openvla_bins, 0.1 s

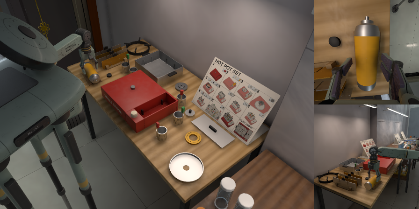R -440 -235 1728, 0 73 68, -86 34 -37, 76. Base. Camera 1080, 0 -73 -68

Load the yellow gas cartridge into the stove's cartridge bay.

129 129 129 128 128 128 162 128 128 128
